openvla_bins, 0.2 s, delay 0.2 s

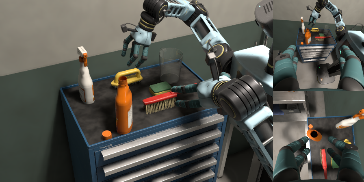R -21 -122 1304, -39 79 47, -34 -60 72, 49, tips 19 -33 131, 19 32 131, -19 32 131, -19 -32 131. L 164 -4 871, -16 -8 98, 95 -27 13, 112, tips 19 66 131, 19 -66 131, -19 -66 131, -19 66 131. Camera 962, -1 -82 -57

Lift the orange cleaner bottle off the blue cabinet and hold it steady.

128 128 128 128 128 128 127 128 128 128 128 128 128 128 128 128 128 128 128 128 128 128 128 128 128 255 128 128 128 128 128 128 128 128 128 128 128 128
